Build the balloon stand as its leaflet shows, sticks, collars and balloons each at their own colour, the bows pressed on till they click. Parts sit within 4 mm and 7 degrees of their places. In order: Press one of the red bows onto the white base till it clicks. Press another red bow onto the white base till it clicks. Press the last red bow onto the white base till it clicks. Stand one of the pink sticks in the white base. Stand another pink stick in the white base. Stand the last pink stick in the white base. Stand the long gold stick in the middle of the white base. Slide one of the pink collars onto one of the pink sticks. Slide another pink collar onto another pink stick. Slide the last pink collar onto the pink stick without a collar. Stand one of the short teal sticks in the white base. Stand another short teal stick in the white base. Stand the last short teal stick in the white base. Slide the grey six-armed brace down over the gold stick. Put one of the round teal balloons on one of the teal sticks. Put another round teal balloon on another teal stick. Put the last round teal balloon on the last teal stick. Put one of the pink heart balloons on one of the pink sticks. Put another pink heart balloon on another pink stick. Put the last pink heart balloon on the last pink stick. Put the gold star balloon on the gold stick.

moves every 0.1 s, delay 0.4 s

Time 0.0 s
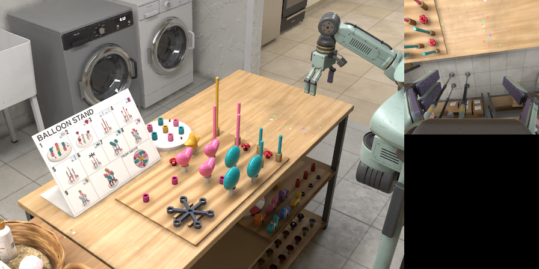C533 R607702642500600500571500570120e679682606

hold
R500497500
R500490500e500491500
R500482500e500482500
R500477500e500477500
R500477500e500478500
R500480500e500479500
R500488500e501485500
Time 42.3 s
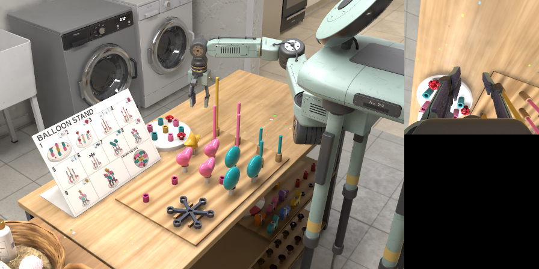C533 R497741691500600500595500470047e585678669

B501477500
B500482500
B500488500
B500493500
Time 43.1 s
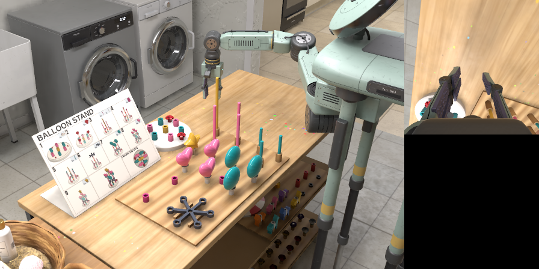C533 R509741706500600500595500470047e596678684

hold
R493496493500499500482
R485491485501499500500
R478486478502496501500e485501499
R473483474504494501500e481503499
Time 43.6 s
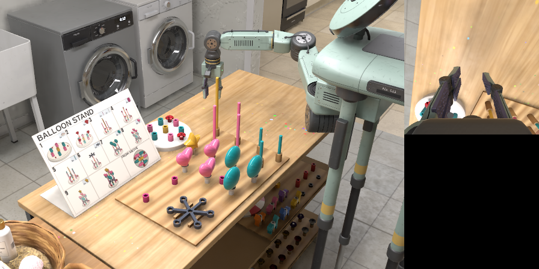C533 R509741706500600500595500470047e596678684

R467480468506490502500e477495495
R463477463508487502500e472493493
R464475460510485502500e472496493
R467473456510485502500e472491490
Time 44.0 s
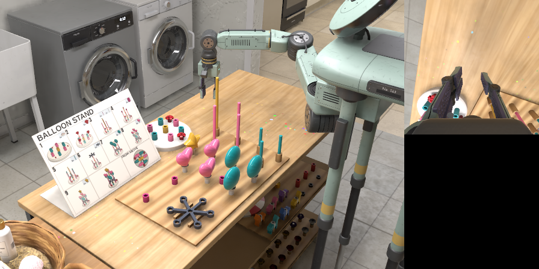C533 R502737700499600502596501474032e591678684

R478470453510485502500e478492491
R491468451510485501500e486491492
R507469451510485500500e498484492
R519469452510485500500e508476491
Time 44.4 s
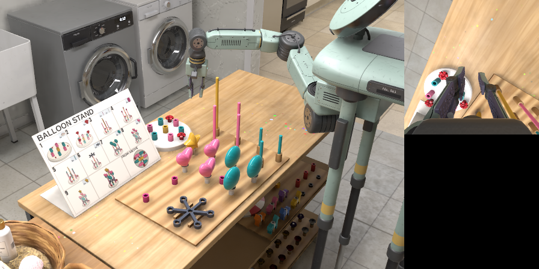C533 R488727684495599513600506493029e579675680

R531472455510486499500e514481495
R537475460510486498500e513492500
R537482466509489498500
R535488468507491498500
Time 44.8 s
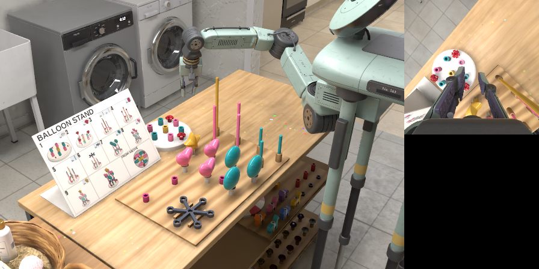C533 R486714664490596526599507515029e577668677

R530497473504495498500
R525505478502497498500
R516514486
R508516493499500499500
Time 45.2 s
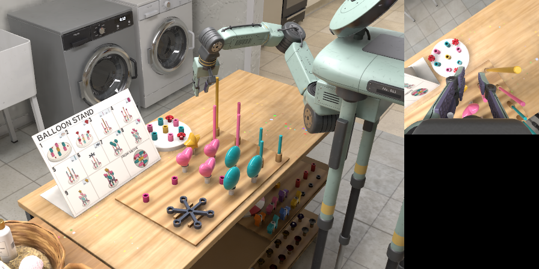C533 R500705648484591538594503533029e583664676

R503512497
hold
hold
hold
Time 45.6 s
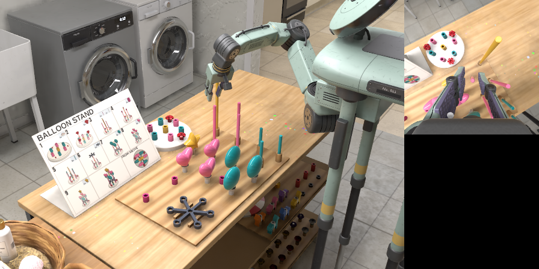C533 R509707640484590540593500538029e584665677

R501517500e500503501
R501533499e499509504
R501538499e497513506
R500533499e496512505
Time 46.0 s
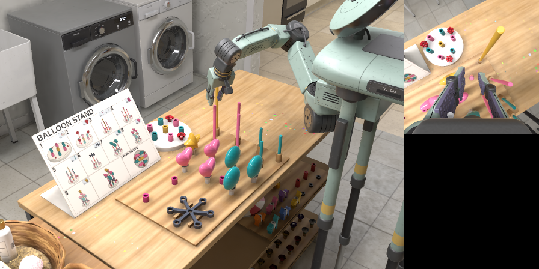C533 R509709639484591539593500537029e584665677

R500525499
R500517500
R500509500
R500503500
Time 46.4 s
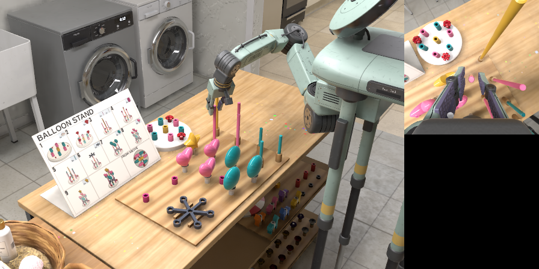C533 R510723639484591539593500537029e583669679

hold
hold
R500500500500500500472
hold
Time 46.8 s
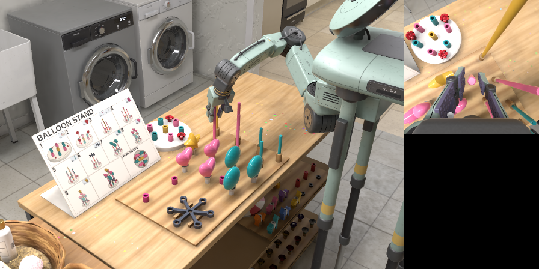C533 R510728639484591539593500537029e582671680

hold
hold
hold
hold
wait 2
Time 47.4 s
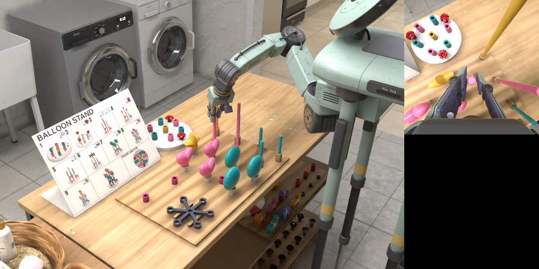C533 R510728639484591539593500537012e582671680

hold
hold
R500494500
R500483500
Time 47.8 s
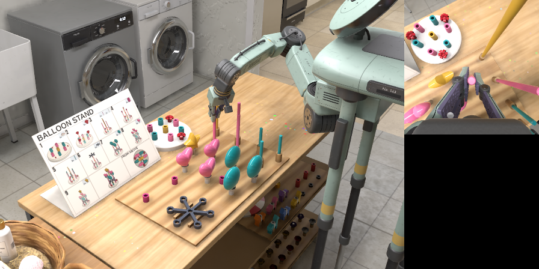C533 R510728639484591539593500537011e582671680

R499471501
R496461502
R484460506e495484491
R467465512e484486489
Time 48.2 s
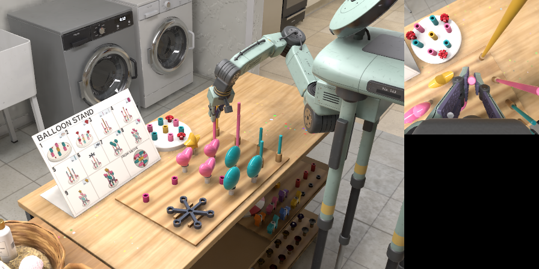C533 R510726639484591539593500537011e583670679

R451474518e473491487
R443485521e467497487
R440492523e464502487
R439496523e462505486
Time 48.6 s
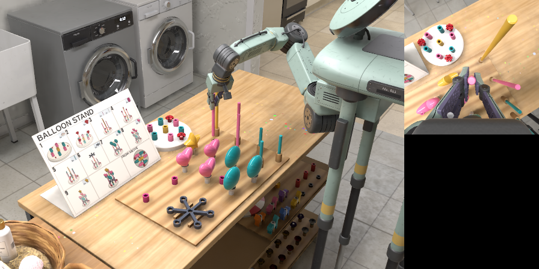C533 R505711641484591539593500537011e580665676

R439498523e461507484
R439499523e460508481
R442502522e461510480
R447506519e463512479
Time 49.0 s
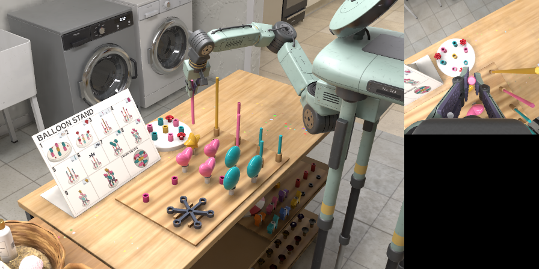C533 R482705649486591539593499537011e565665670

R454512516e468513481
R463517513
R474520510
R486521506
